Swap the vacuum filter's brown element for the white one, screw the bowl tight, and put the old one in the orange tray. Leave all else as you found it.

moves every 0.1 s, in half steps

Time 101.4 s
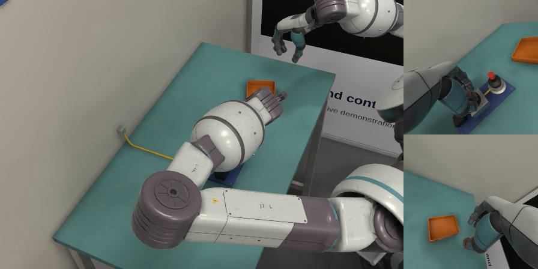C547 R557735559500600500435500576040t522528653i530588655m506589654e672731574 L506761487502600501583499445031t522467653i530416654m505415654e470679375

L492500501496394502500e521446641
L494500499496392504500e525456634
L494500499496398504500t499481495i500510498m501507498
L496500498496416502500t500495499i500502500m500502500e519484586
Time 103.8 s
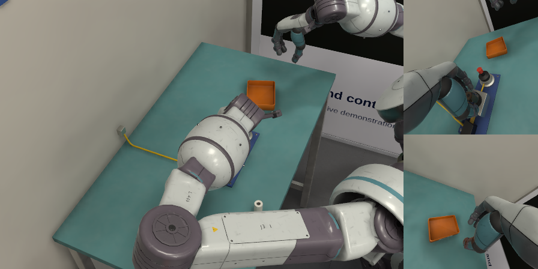C547 R556735559500600500435500576040t522528653i530588655m506589654e672731574 L506761487499600499528499404047t522476653i530409654m505409655e470689356

L496500498502566496500
L498500498502566496500
L498498500502566498500e496522496
L498498502502564498500
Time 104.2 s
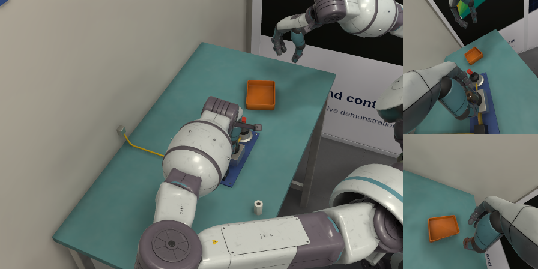C547 R556735559500600500435500576040t522528653i530588655m506589654e672731574 L506761486499600500485500401047t522476653i530409654m505409655e470693352

L498500500500564498500
L498500500500568498500e485524532
L498500500500572498500
L498500500498576498500
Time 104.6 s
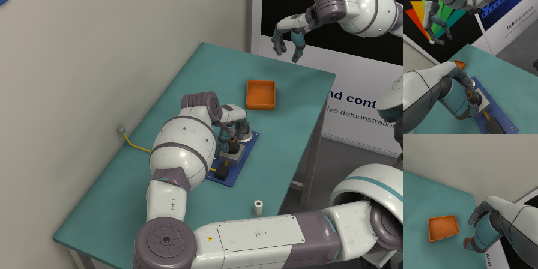C547 R556735559500600500435500576040t522528653i530588655m506589654e672730574 L505761486499600501435500424047t522476653i530409654m505409655e467698358

L496500502498586498500
L498500502498596498500
L498500504498604498500e486506608
L498500504498606500500
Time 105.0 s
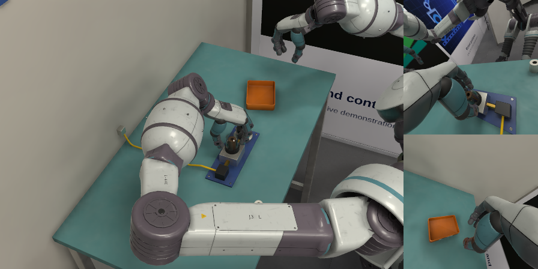C547 R556735559500600500435500576040t522528653i530588655m506589654e672730574 L505761486500600502401500483047t522476653i530409654m505409655e464699375

L498500504496608500500
L498500502496608502500
L500500504496608502500
L500500504496608502500m500501500
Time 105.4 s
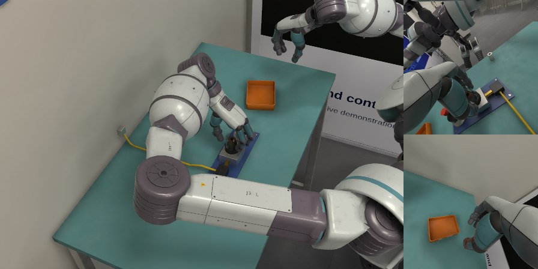C547 R556735559500600500435500576040t522528653i530588655m506589654e672730574 L504761486501600502419500558047t522476653i530409654m505409655e464697398

L500500504496608502500t500496500i500504500m500505500
L500500504498606502500e524460572
L500498502498590504500t500496500i500504500m500505500
L502496500498570504500t500497500i500499500m500500499
